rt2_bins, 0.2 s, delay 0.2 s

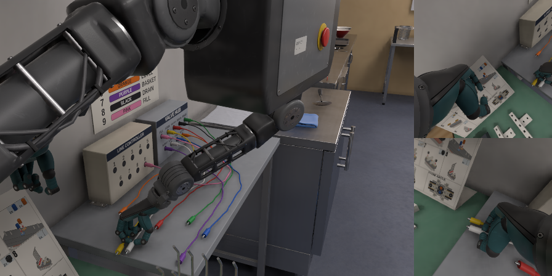R 329 38 1, -9 29 -95, 95 30 0, 0, tips 18 36 105, 19 54 107, 7 43 74, -10 40 66. L 334 258 266, -21 0 -98, -98 1 21, 8, tips 17 -30 107, 18 -64 108, 6 -44 74, -10 -40 66. Base. Camera -306 647 672, 50 -77 -39, -84 -55 0

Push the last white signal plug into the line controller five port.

0 128 128 132 128 128 128 255 128 127 128 128 129 128 128 128 126 128 128 126 128 128 128 128 128 128 232 128 128 128 128 128 128 128 128 128 128 128 128 128 128 128
